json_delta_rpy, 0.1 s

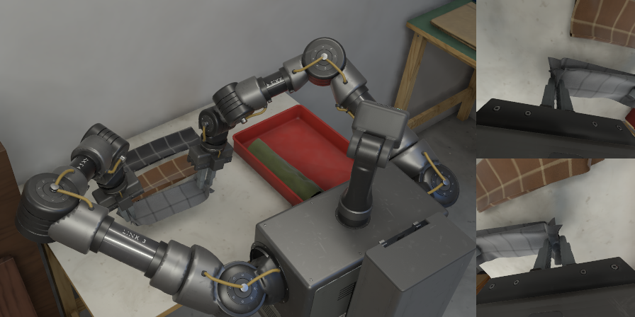R 505 76 71, 0 19 -98, 1 -98 -19, 17. L 502 299 71, 0 -19 -98, 1 -98 19, 6. Base. Camera -452 617 1212, 60 -40 -69, -53 -85 3

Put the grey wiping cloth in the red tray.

{"right": {"position": {"x": -1.5, "y": -3.0, "z": 7.0}, "rotation": {"roll": 0.0, "pitch": 0.0, "yaw": -2.2}, "grip": 0.14}, "left": {"position": {"x": 8.4, "y": -2.7, "z": 7.1}, "rotation": {"roll": 0.0, "pitch": 0.1, "yaw": -2.2}, "grip": 0.06}}
